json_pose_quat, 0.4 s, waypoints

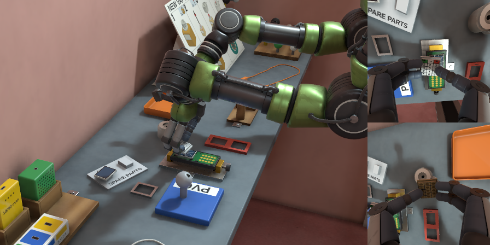R 573 18 83, 37 16 -91, 3 -99 -16, 22, tips 0 -20 129, 12 20 131, -12 20 131. L 514 176 65, 13 -5 -99, -15 -99 3, 22, tips 0 20 129, 12 -19 130, -12 -19 130. Camera 157 1151 712, 30 -82 -49, -94 -35 2
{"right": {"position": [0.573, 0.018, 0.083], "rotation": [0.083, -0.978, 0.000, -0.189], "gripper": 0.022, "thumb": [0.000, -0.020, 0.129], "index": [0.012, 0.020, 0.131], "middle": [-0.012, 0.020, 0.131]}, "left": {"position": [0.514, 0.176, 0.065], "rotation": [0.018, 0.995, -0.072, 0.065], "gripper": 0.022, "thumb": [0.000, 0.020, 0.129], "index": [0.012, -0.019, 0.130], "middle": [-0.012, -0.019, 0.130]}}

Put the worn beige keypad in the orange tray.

{"right": {"position": [0.655, -0.071, 0.068], "rotation": [0.013, -0.994, 0.000, -0.111], "gripper": 0.007, "thumb": [0.000, -0.012, 0.125], "index": [0.012, 0.013, 0.128], "middle": [-0.012, 0.013, 0.128]}, "left": {"position": [0.458, 0.155, 0.047], "rotation": [0.032, 0.999, -0.004, 0.025], "gripper": 0.008, "thumb": [0.000, 0.014, 0.126], "index": [0.012, -0.014, 0.128], "middle": [-0.012, -0.015, 0.128]}}
